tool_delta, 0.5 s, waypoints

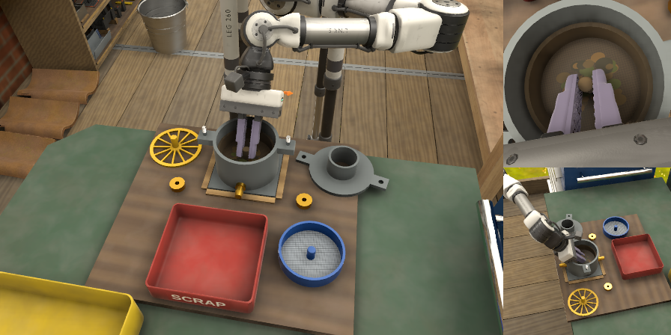R -28 600 542, -14 80 -58, -97 0 22, 13. Camera 665, -2 77 64, 100 3 0

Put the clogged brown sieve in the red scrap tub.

R550500448500500500495
